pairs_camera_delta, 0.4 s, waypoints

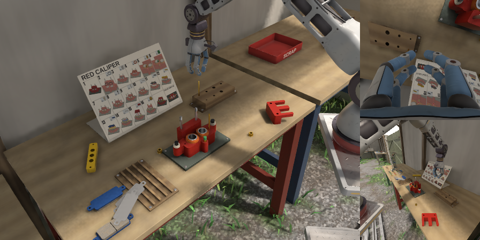R 75 -215 1450, 4 80 61, -53 53 -66, 16, tips 18 -16 147, 18 16 147, -18 17 147, -18 -16 147. Base. Camera 1752, -5 -79 -61

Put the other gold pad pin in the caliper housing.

position x=-6 y=+1 z=+86 rotation rx=+0.5 ry=+1.6 rz=+0.9 grip=+1 thumb thumb_x=+0 thumb_y=+0 thumb_z=+0 index index_x=+0 index_y=+1 index_z=+0 middle middle_x=+0 middle_y=-1 middle_z=+0 ring ring_x=+0 ring_y=+0 ring_z=+0
